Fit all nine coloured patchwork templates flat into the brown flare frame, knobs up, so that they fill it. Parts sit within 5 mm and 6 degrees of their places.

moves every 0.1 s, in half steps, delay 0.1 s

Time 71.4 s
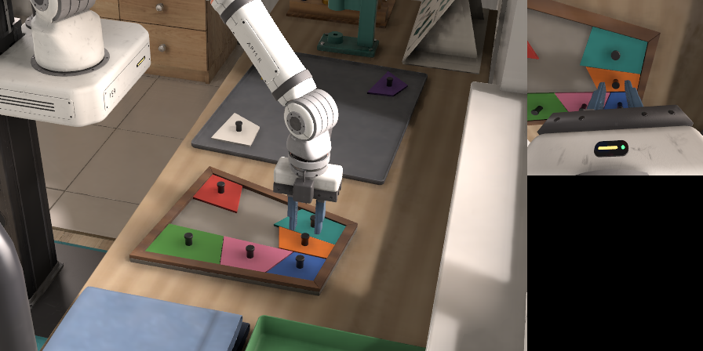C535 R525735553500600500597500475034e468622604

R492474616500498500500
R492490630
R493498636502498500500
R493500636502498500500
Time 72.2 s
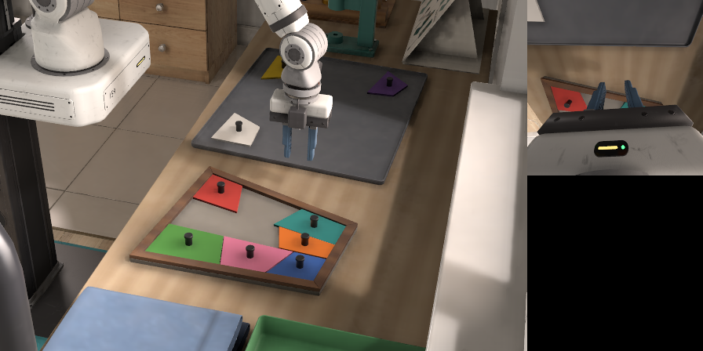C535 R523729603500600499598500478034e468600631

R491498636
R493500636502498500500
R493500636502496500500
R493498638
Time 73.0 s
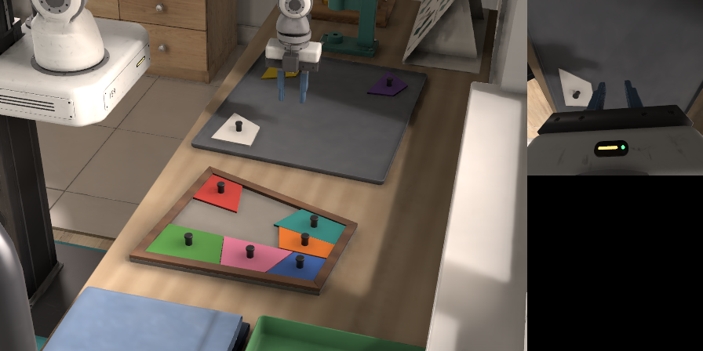C535 R521729660500600500598500481034e468593662

R493500638
R493500638
R493500638500498502500
R493498636
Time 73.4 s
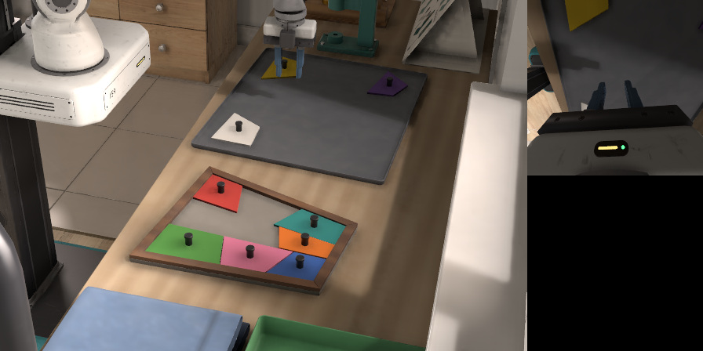C535 R520729688501600500598499482034e467594677

R495500636502496500500
R493508624
R495518605
R497528575
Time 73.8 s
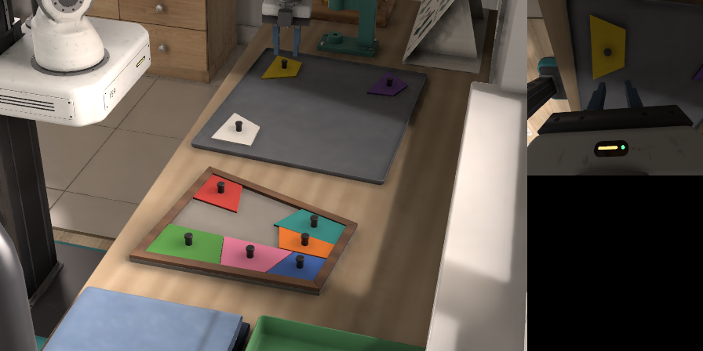C535 R519729715500600500599500485034e466597692

R499534542
R500530516
R500520504
hold
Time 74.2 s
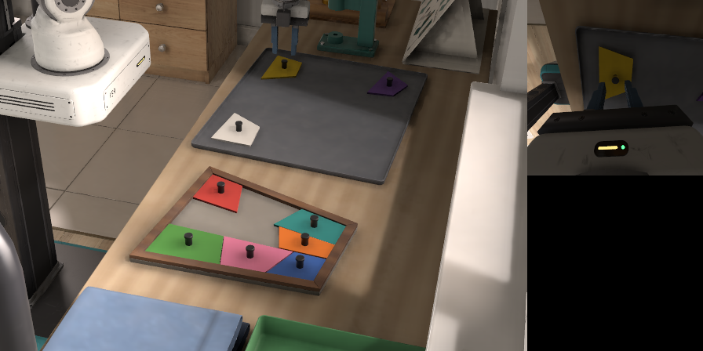C535 R518736726500600500599500485034e468603699

R500502500
hold
hold
R500506500
R500514500
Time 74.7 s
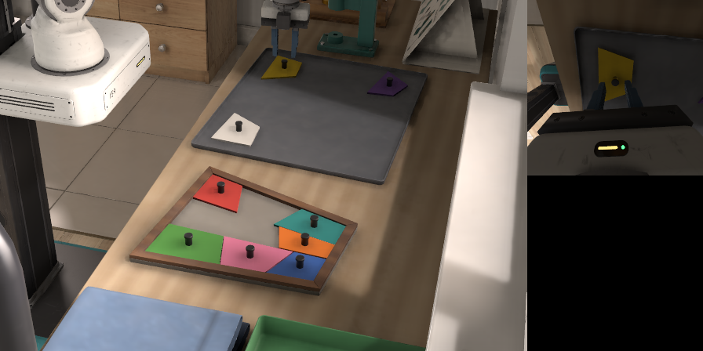C535 R518737726500600500599500485034e469603699

R502524500
R500530498500500500494
R500528498
R500520500
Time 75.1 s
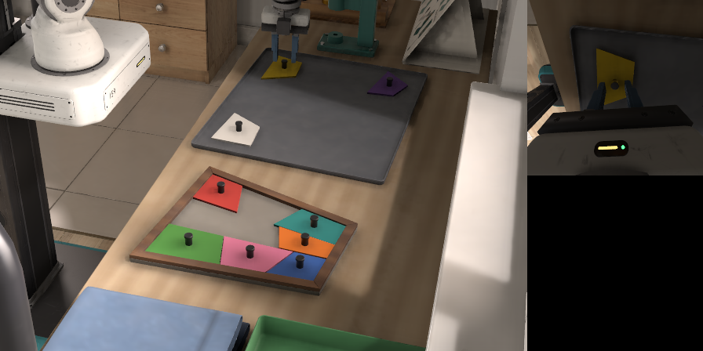C535 R518741726500600500599500485034e471606700

hold
R500502500
R500500500500498500472
hold
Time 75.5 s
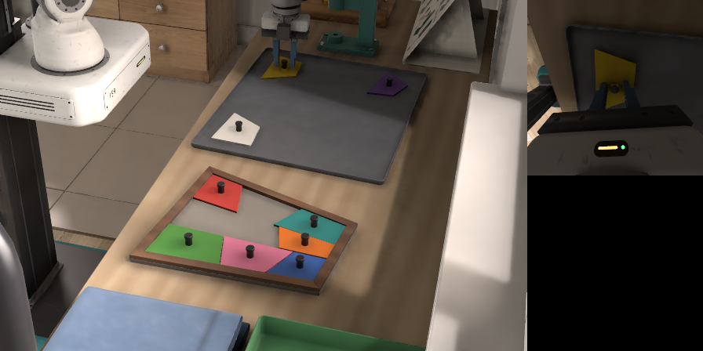C535 R518744726500600500599500485028e472608701

R500500500500500500500
hold
hold
hold
R500494500
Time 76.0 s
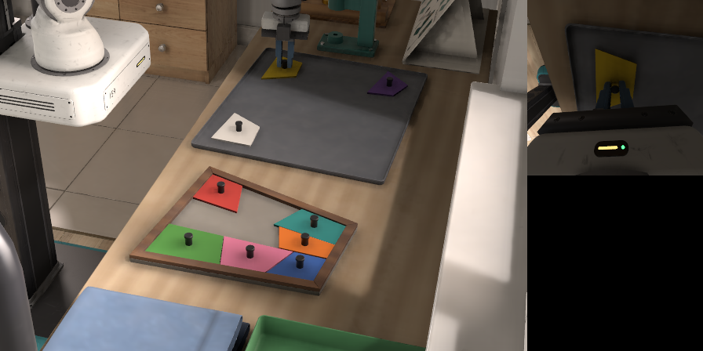C535 R518744726500600500599500485014e472608701

R500484498
R499464488500504500500
R497448472500510500500
R495440442500520500500
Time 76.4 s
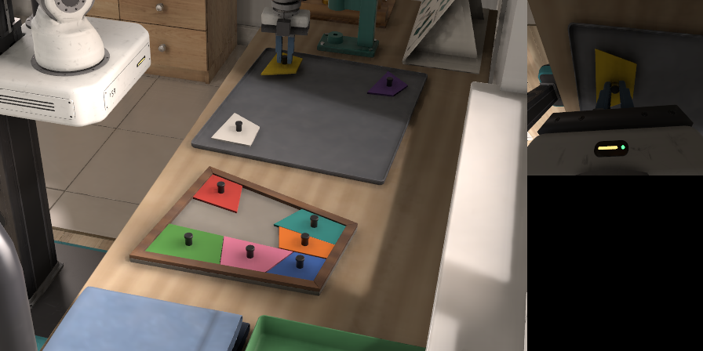C535 R518739724500600500599500483014e471606700

R495442414500530500500
R494460386500540502500
R492478372498544502500
R492494366498546500500
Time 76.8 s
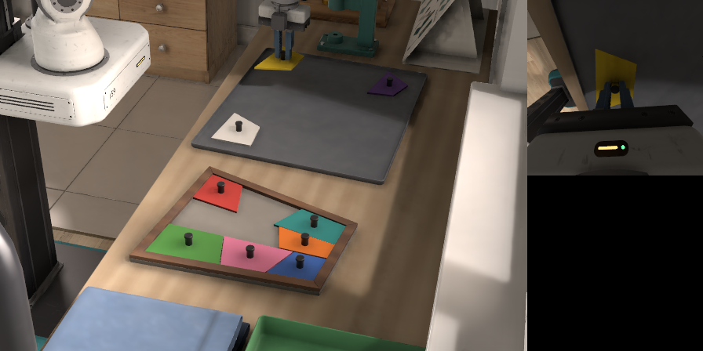C535 R517729705500600501592500461014e466596688

R491498364498548500500
R491500364500548500500
R491500364500548500500
R491500364498548500500
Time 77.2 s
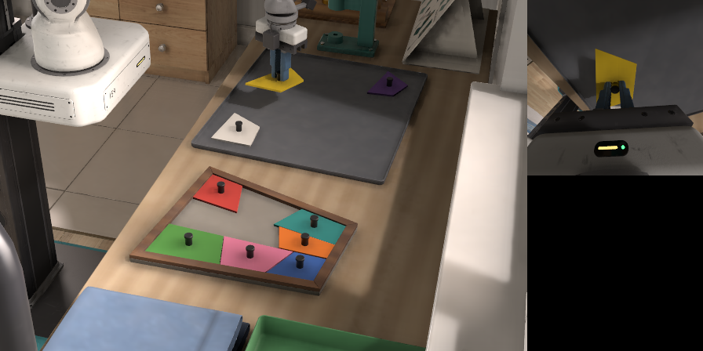C535 R514729678500600501574501433014e465591673

R491500364498548500500
R491500364498548500500
R493500362498548500500
R493500362498548500500
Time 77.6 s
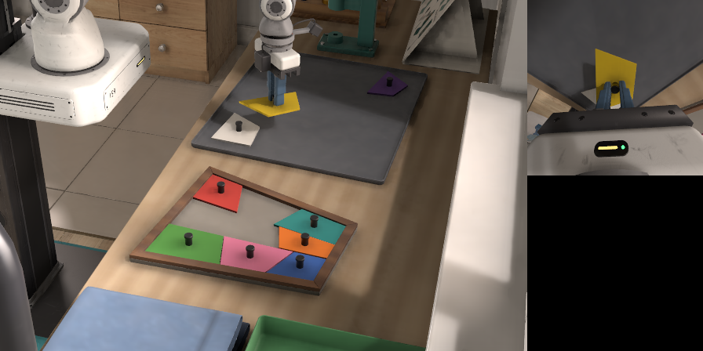C535 R512729650500600501546501411014e464590657

R493500364498548500500
R491502364498548500500
R491502364498546500500
R493500362500546500500
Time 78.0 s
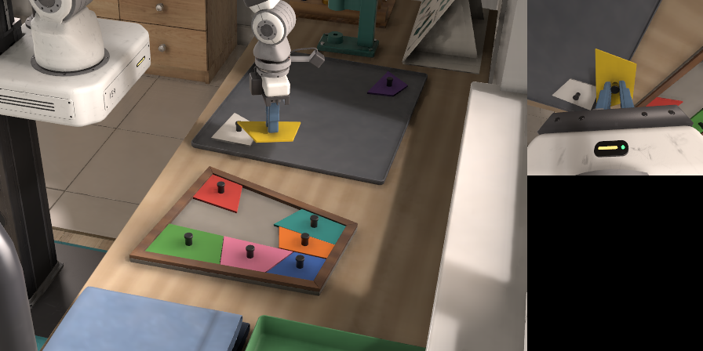C535 R509729622500600500514500401014e463592642

R493500362500548500500
R493504364498548500500
R494508370498546500500
R494520388498538500500
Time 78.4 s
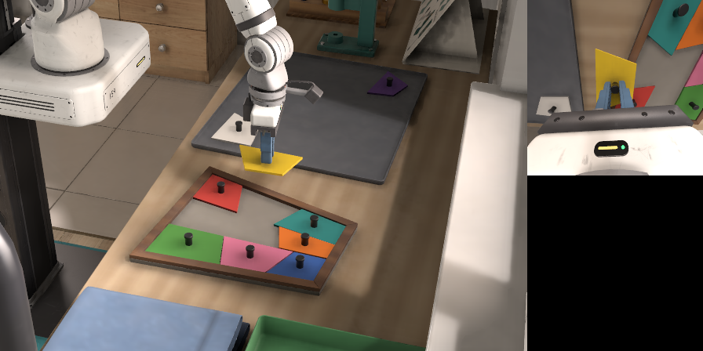C535 R507729594500600501480501402014e460596627

R495532410498530500500
R497540444498520500500
R499540472500510500500
R501528492
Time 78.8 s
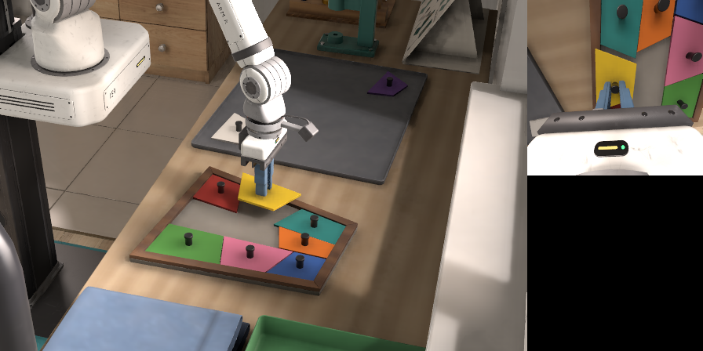C535 R506736578500600500462500408014e461603615

R500516498
hold
R500502502
hold
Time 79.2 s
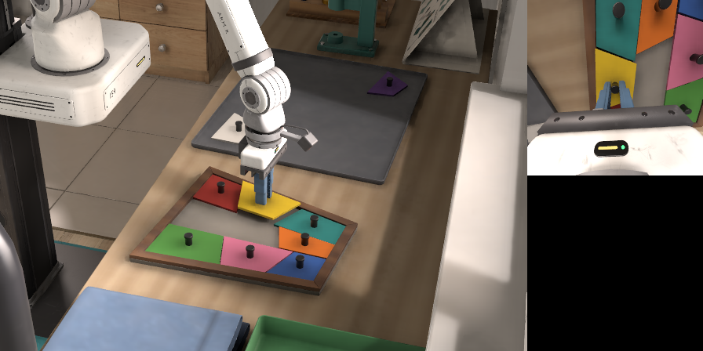C535 R506739578500600500461500408014e463606613

hold
R498502500
R498506500500502500500
R500508500
R500510500
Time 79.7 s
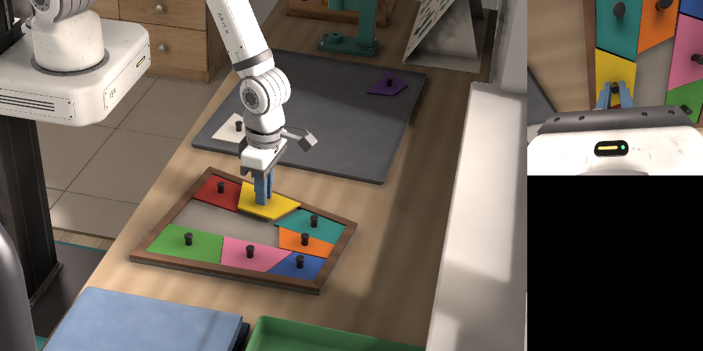C535 R506740578500600500461500408014e463606613

R500508500
R498506500
R500504500
R498504502
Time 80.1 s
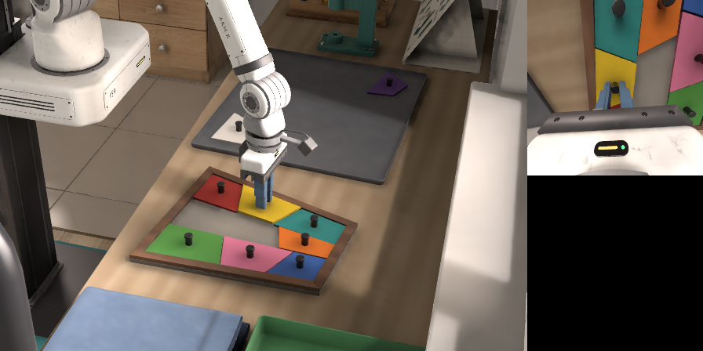C535 R506742578500600500461500408014e464608613

hold
hold
hold
R500500500500500500512
hold
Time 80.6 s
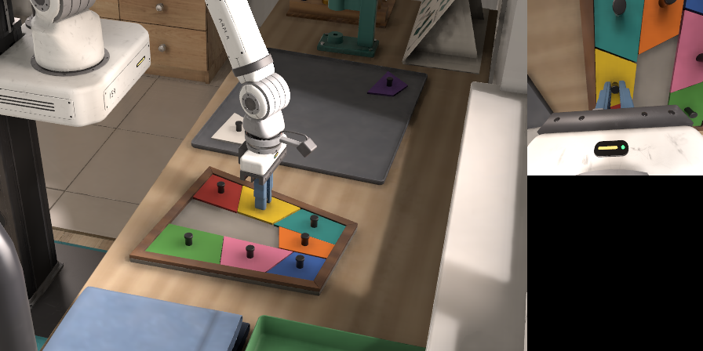C535 R506742578500600500461500408014e464608613

hold
hold
hold
hold
R500496500500500500508
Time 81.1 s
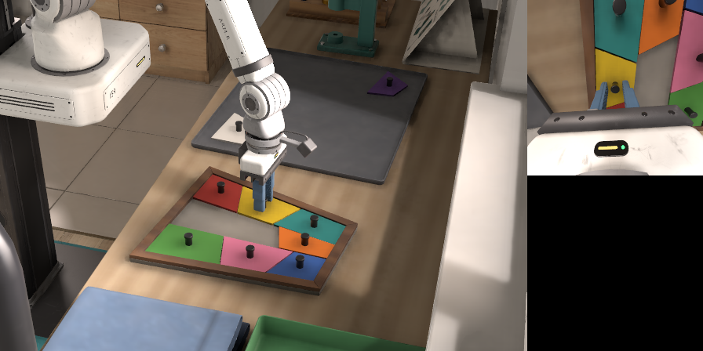C535 R506742578500600500461500408026e464608612

R500492502
R499478504
R497458508500498500500
R495446527500494500500
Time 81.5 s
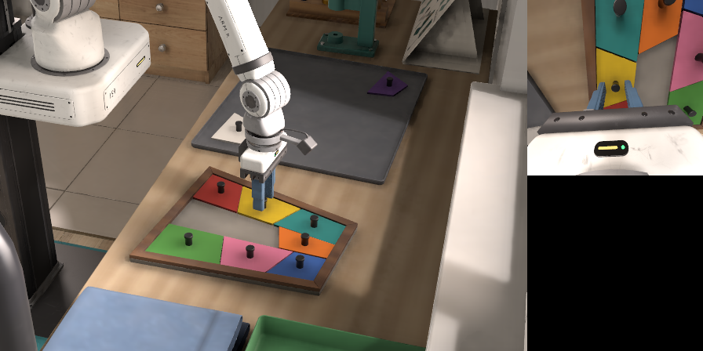C535 R506741578500600500461500408034e463607613

R490446554500490500500
R482458585500486500500
R477476608500480500500
R475490622500476500500
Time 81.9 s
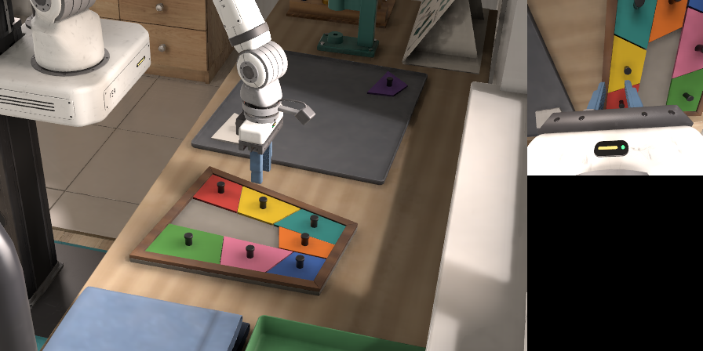C535 R504730588500600500467500406034e459597622

R474498630500476500500
R472500632500476500500
R472500632502476500500
R474500630502476502500
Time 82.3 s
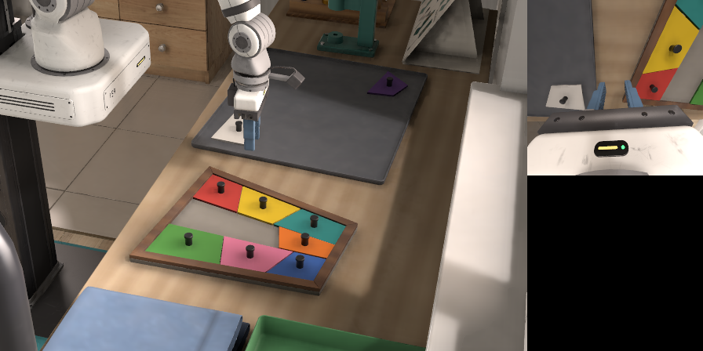C535 R499729615500600499483499401034e457590636

R473502628502476502500
R476508616502478500500
R480518597502482500500
R486526568500488500500
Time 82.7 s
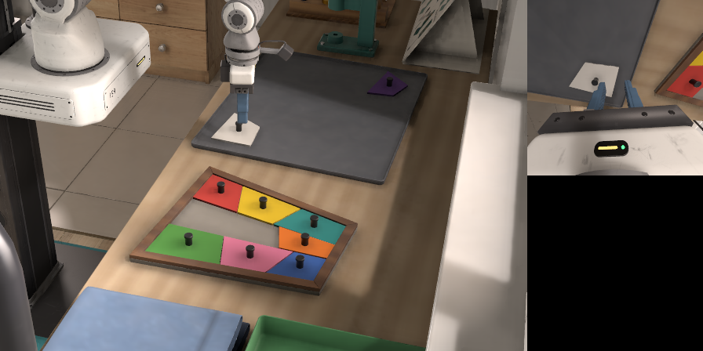C535 R494730641500600500500500400034e457586650

R493534539500494500500
R498530516
R499520504
R500508500
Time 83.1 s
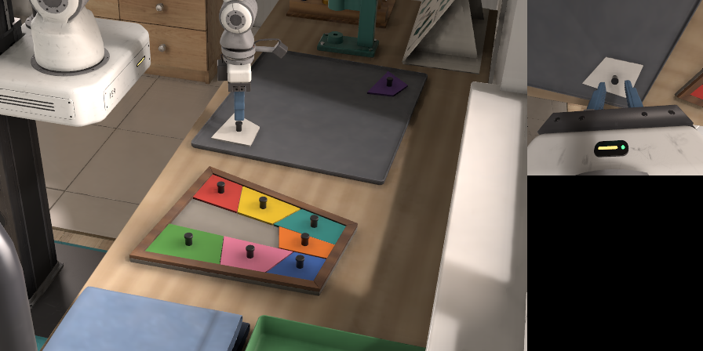C535 R492736650500600499506499400034e462589655

hold
hold
hold
R500500500
R500504500
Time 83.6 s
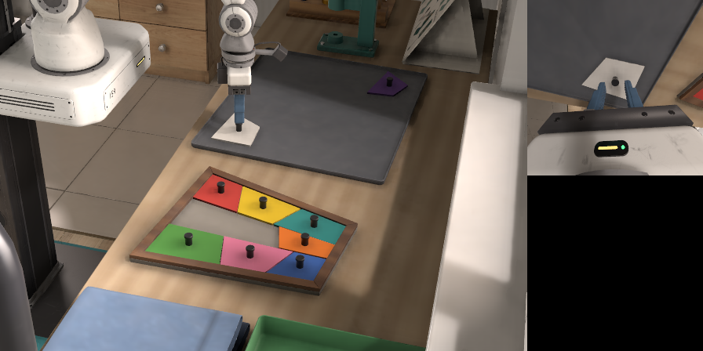C535 R492737650500600500506500400034e463590655

R500508500
R500518500
R500528500
R500532500500498500494
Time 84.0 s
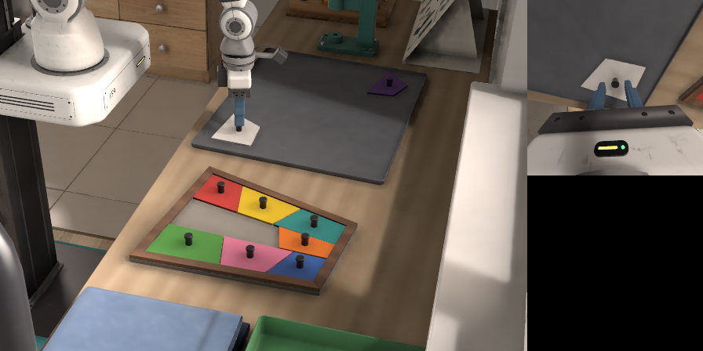C535 R492740650500600500506500400034e465591655

R500524500
R500512500
R500504500
hold
